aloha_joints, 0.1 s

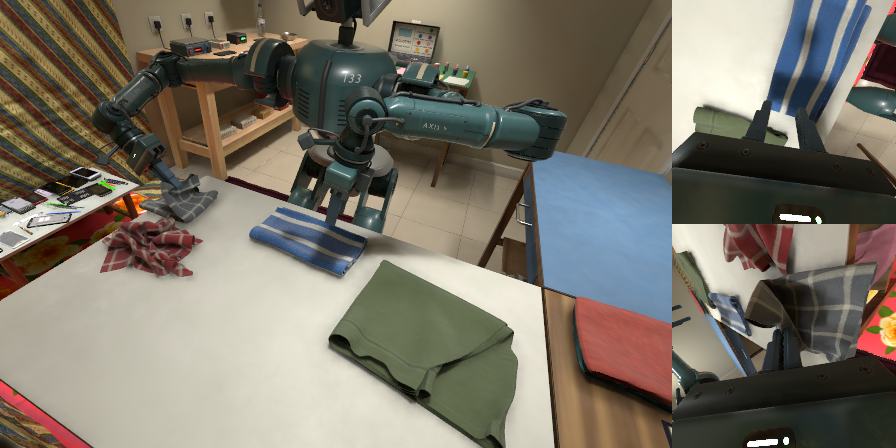R joints 68 79 -77 101 -49 71 -172, 401 -291 818, -3 72 -69, 2 -69 -72, 3. L joints 104 49 -92 114 103 -86 -24, 414 159 900, 4 -15 -99, -100 -2 -4, 35. Torso joints 253. Base. Camera 889 336 1275, -73 -27 -62, -40 91 7
[1.810, 0.862, -1.603, 1.989, 1.801, -1.494, -0.418, 0.32, 1.184, 1.384, -1.341, 1.756, -0.859, 1.238, -3.004, 0.03, 0.253, 0.000, 0.000, 0.000]

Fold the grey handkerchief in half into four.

[1.809, 0.863, -1.604, 1.991, 1.799, -1.493, -0.418, 0.32, 0.821, 1.360, -0.947, 1.728, -0.901, 1.290, -3.000, 0.04, 0.254, 0.000, 0.000, 0.000]
